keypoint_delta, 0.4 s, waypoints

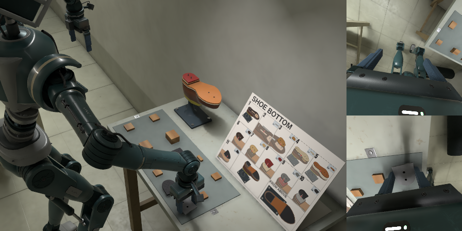R 43 1055 809, 1 100 0, -80 1 -61, 52. L -391 761 1417, 0 100 0, 68 0 -73, 110. Base. Camera 1077, 0 63 78, 100 0 0

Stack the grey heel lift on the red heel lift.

R500475509494500496507500505 B500500500
